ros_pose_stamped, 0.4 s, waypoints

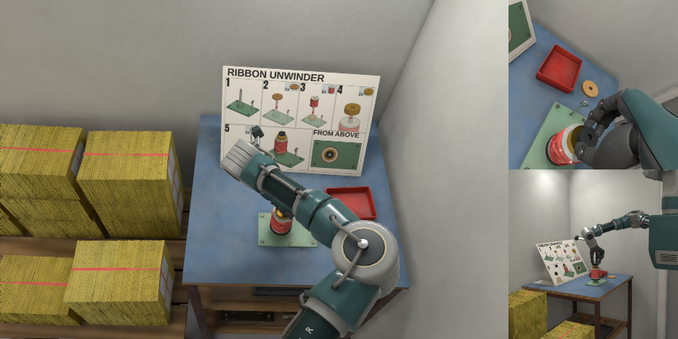R 563 -293 957, 0 0 -100, -10 -99 0, 19, tips 23 30 124, 24 65 125, 5 62 124, -9 40 60, -21 40 55. Base. Camera 87 -192 1821, 56 -2 -83, 1 -100 4
pose: {position: {x: 0.5626, y: -0.2931, z: 0.9569}, orientation: {x: -0.999, y: 0.052, z: -0.001, w: 0.000}}
gripper: {position: 0.0188}
thumb: {thumb_x: 0.0230, thumb_y: 0.0298, thumb_z: 0.1236}
index: {index_x: 0.0236, index_y: 0.0652, index_z: 0.1251}
middle: {middle_x: 0.0051, middle_y: 0.0619, middle_z: 0.1236}
ring: {ring_x: -0.0094, ring_y: 0.0400, ring_z: 0.0600}
little: {little_x: -0.0211, little_y: 0.0396, little_z: 0.0546}
base: {forward: 0.0000, left: 0.0000, turn_left: 0.000}

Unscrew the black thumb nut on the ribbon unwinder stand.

pose: {position: {x: 0.5668, y: -0.2949, z: 0.9586}, orientation: {x: -0.918, y: -0.397, z: -0.006, w: -0.002}}
gripper: {position: 0.0045}
thumb: {thumb_x: 0.0168, thumb_y: 0.0615, thumb_z: 0.1107}
index: {index_x: 0.0216, index_y: 0.0479, index_z: 0.1195}
middle: {middle_x: 0.0054, middle_y: 0.0522, middle_z: 0.1198}
ring: {ring_x: -0.0100, ring_y: 0.0405, ring_z: 0.0573}
little: {little_x: -0.0213, little_y: 0.0410, little_z: 0.0515}
base: {forward: 0.0001, left: -0.0002, turn_left: 0.000}
